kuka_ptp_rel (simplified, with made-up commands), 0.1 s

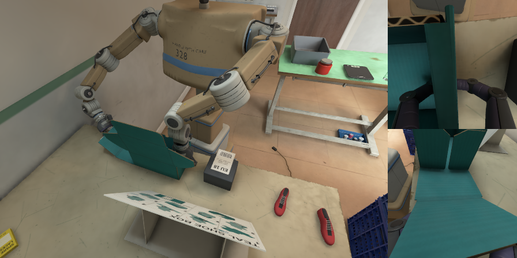R joints 50 41 -73 49 -54 35 87, 424 -262 22, 12 76 -64, 99 -1 17, 80, tips 0 -49 146, 0 48 146. L joints 83 -1 -124 76 -56 3 88, 364 98 15, -4 0 -100, -16 99 1, 4, tips 0 10 130, 0 -10 129. Torso joints 571. Base. Camera 745 413 735, -59 -40 -70, -53 85 -3

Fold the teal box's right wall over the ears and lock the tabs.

R: PTP_REL {A1 -8.60, A2 2.40, A3 6.95, A4 7.61, A5 7.15, A6 -1.17, A7 -2.17}
R: GRIP(79.9)
L: GRIP(0.0)
